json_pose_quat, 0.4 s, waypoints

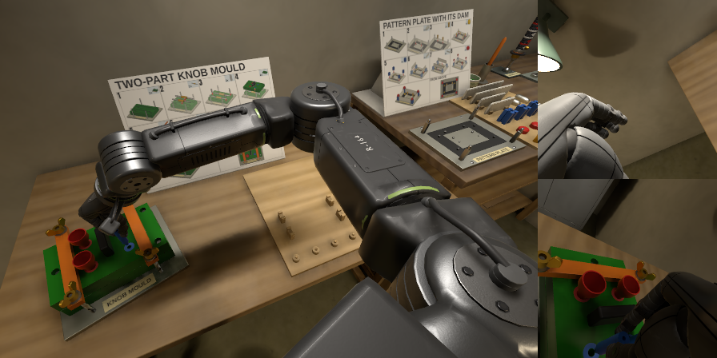R 501 15 125, 0 -1 -100, 72 69 -1, 3, tips 13 27 105, 14 47 106, 6 37 55, -8 35 49, -18 34 45. L 476 343 345, 0 0 -100, -100 0 0, 81, tips 13 10 103, 18 -89 104, 3 -90 105, -11 -90 102, -24 -88 86. Base. Head -38 46. Camera 117 -49 537, 55 -43 -72, -62 -78 0
{"right": {"position": [0.501, 0.015, 0.125], "rotation": [0.000, 0.394, 0.919, -0.003], "gripper": 0.003, "thumb": [0.013, 0.027, 0.105], "index": [0.014, 0.047, 0.106], "middle": [0.006, 0.037, 0.055], "ring": [-0.008, 0.035, 0.049], "little": [-0.018, 0.034, 0.045]}, "left": {"position": [0.476, 0.343, 0.345], "rotation": [0.001, 0.707, -0.707, 0.000], "gripper": 0.081, "thumb": [0.013, 0.010, 0.103], "index": [0.018, -0.089, 0.104], "middle": [0.003, -0.090, 0.105], "ring": [-0.011, -0.090, 0.102], "little": [-0.024, -0.088, 0.086]}, "base": [0.000, 0.000, 0.000], "head": [-0.669, 0.797]}

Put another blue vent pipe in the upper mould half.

{"right": {"position": [0.500, 0.015, 0.113], "rotation": [-0.004, 0.394, 0.919, -0.003], "gripper": 0.000, "thumb": [0.014, 0.034, 0.103], "index": [0.015, 0.037, 0.103], "ring": [-0.008, 0.035, 0.050]}}
